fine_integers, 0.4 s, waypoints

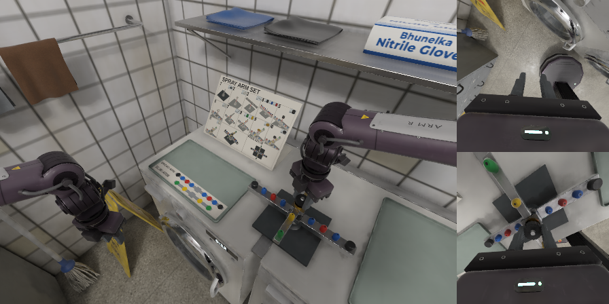R 512 -168 147, 0 0 -100, -87 -50 0, 34. L 365 370 78, -1 -1 -100, -5 -100 1, 30. Base. Camera 137 11 676, 72 8 -69, 11 -99 0
51223,-16840,14688,27185,-15659,-13,3376,36534,37031,7802,31310,-804,-184,2987,0,0,0

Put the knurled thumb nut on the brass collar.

51348,-16824,14528,18104,-25654,15,33,36558,36967,7810,31335,-840,-104,2987,4,-2,3
